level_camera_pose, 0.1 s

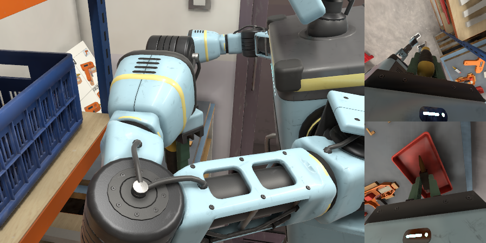R -48 646 1304, 1 100 -1, 38 0 93, 19. L -13 417 582, 3 100 -2, -60 3 80, 29. Base. Camera 1571, 0 49 87, 100 0 0
R488661576501600499538500593019 L497604396503600498440503580029 B500500500

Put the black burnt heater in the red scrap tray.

R488664576501600499538500593034 L497604396503600498440503580000
